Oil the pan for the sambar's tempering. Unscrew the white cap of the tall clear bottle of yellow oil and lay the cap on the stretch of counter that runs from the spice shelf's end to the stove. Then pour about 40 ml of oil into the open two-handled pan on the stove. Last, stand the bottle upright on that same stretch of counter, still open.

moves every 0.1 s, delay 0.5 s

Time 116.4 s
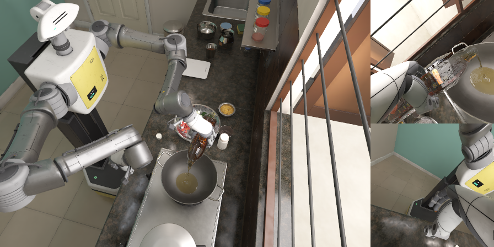C556 R442722342500600500412500548049t513518634i526583635m507583635r489543571e394640298 L522713370500600501407499536030t515471632i524419635m508432638r489424631e492668469

Lt503466489
L499497501499500500500t503466489
L498496500495500501500t503466489
L498495499490500503500t503466489
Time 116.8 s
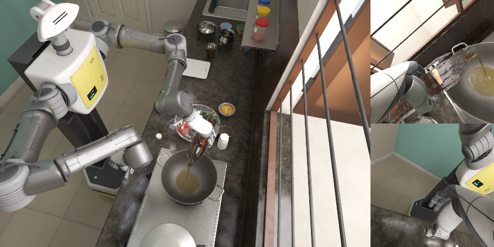C556 R442722342500600500412500548049t513518634i526583635m507583635r489543571e394640298 L522713370500600501407499536030t515471632i524419635m508432638r489424631e492668469

L497492497486500506500t503466489
L497488496483500507500t503466489
L496485494482500507500t503466489e504512515
L495481492482500507500t503466489
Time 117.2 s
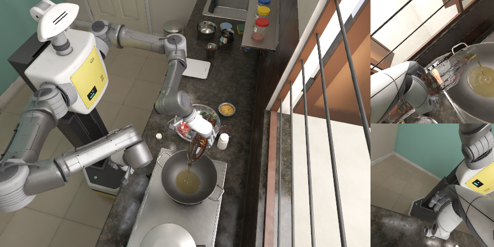C556 R442722342500600500412500548049t513518634i526583635m507583635r489543571e394640298 L522713369500600501407500536030t515471632i524419635m508432638r489424631e492668469

L494473490481500507500t503466489
L493467491481500507500t503466489
L493463495482499507500t503466489
L492465503482499507500t503466489
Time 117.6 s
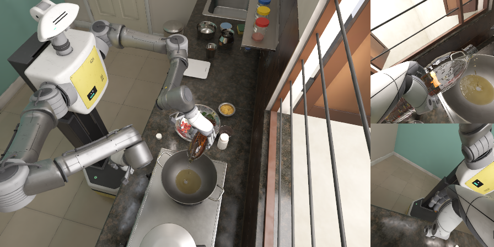C556 R442722342500600500412500548049t513518634i526583635m507583635r489543571e394640298 L521710367493598482407499536030t515471632i524419635m508432638r489424631e494672475

L490473521482499506500t503466489
L488482539482498505500t503466489e502528548
L487488552482497505500t503466489e499532557
L486491557483497505500t503466489
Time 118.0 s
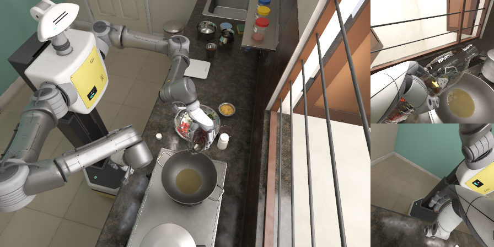C556 R442722342500600500412500548049t513518634i526583635m507583635r489543571e394640298 L518700361483589457407499536030t515471632i524419635m508432638r489424631e495677480

L486495558484497505500t503466489
L485497557484497504500t503466489
L484502557485497504500t503466489
L484506557486496504500t503466489e470539555
